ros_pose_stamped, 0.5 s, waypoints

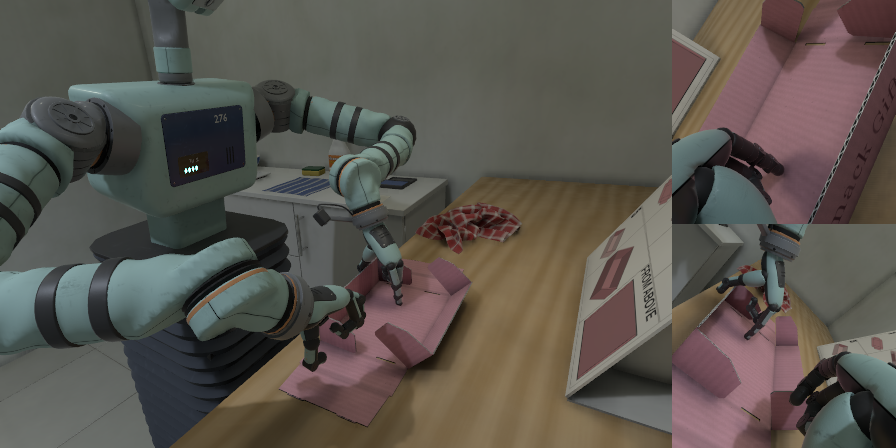R 507 -173 71, 6 25 -97, 22 94 25, 31, tips 13 9 92, 13 69 91, 6 37 63. L 444 52 22, -18 9 -98, -94 28 20, 54, tips 16 7 102, 13 -83 105, 5 -37 63. Base. Camera 746 -498 376, -54 77 -34, 83 55 -8
right_pose: {position: {x: 0.5071, y: -0.1726, z: 0.0707}, orientation: {x: 0.113, y: 0.985, z: 0.127, w: 0.014}}
right_gripper: {position: 0.0314}
right_thumb: {thumb_x: 0.0130, thumb_y: 0.0088, thumb_z: 0.0916}
right_index: {index_x: 0.0128, index_y: 0.0689, index_z: 0.0909}
right_middle: {middle_x: 0.0057, middle_y: 0.0367, middle_z: 0.0626}
left_pose: {position: {x: 0.4444, y: 0.0519, z: 0.0218}, orientation: {x: 0.593, y: -0.798, z: -0.093, w: 0.046}}
left_gripper: {position: 0.0541}
left_thumb: {thumb_x: 0.0155, thumb_y: 0.0068, thumb_z: 0.1018}
left_index: {index_x: 0.0131, index_y: -0.0829, index_z: 0.1054}
left_middle: {middle_x: 0.0052, middle_y: -0.0369, middle_z: 0.0629}
base: {forward: 0.0000, left: 0.0000, turn_left: 0.000}

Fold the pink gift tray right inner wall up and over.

right_pose: {position: {x: 0.4997, y: -0.1976, z: 0.0269}, orientation: {x: 0.032, y: 0.984, z: 0.173, w: 0.006}}
right_gripper: {position: 0.0294}
right_thumb: {thumb_x: 0.0128, thumb_y: 0.0098, thumb_z: 0.0906}
right_index: {index_x: 0.0127, index_y: 0.0689, index_z: 0.0912}
right_middle: {middle_x: 0.0047, middle_y: 0.0366, middle_z: 0.0624}
left_pose: {position: {x: 0.4418, y: 0.0534, z: 0.0145}, orientation: {x: 0.592, y: -0.797, z: -0.106, w: 0.054}}
left_gripper: {position: 0.0392}
left_thumb: {thumb_x: 0.0156, thumb_y: 0.0062, thumb_z: 0.1022}
left_index: {index_x: 0.0148, index_y: -0.0743, index_z: 0.1074}
left_middle: {middle_x: 0.0052, middle_y: -0.0366, middle_z: 0.0629}
